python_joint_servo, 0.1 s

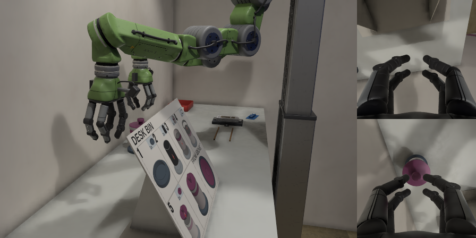R joints -41 29 19 60 128 138 -1, 484 156 184, 0 1 -100, -99 17 0, 27, tips 18 -22 147, 18 22 146, -18 22 146, -18 -21 147. L joints 52 15 61 25 140 123 -16, 416 610 211, 6 -1 -100, 21 98 0, 26, tips 19 21 146, 18 -21 147, -18 -21 147, -18 21 146. Torso joints 843. Base. Camera 61 1347 465, 21 -94 -26, -97 -22 2
right.servo_j([-0.717, 0.502, 0.333, 1.055, 2.238, 2.400, -0.021])
right.gripper.move(0.027)
right.move_thumb(0.018, -0.022, 0.147)
right.move_index(0.018, 0.022, 0.146)
right.move_middle(-0.018, 0.022, 0.146)
right.move_ring(-0.018, -0.021, 0.147)
left.servo_j([0.911, 0.259, 1.070, 0.436, 2.444, 2.152, -0.286])
left.gripper.move(0.026)
left.move_thumb(0.019, 0.021, 0.146)
left.move_index(0.018, -0.021, 0.147)
left.move_middle(-0.018, -0.021, 0.147)
left.move_ring(-0.018, 0.021, 0.146)
torso.move(0.843)
base.move(0.000, 0.000, 0.000)

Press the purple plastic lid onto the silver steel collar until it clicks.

right.servo_j([-0.717, 0.504, 0.395, 1.035, 2.164, 2.499, -0.094])
left.servo_j([0.911, 0.259, 1.069, 0.436, 2.444, 2.152, -0.286])
left.move_thumb(0.019, 0.020, 0.146)
left.move_index(0.018, -0.022, 0.147)
left.move_ring(-0.018, 0.022, 0.147)
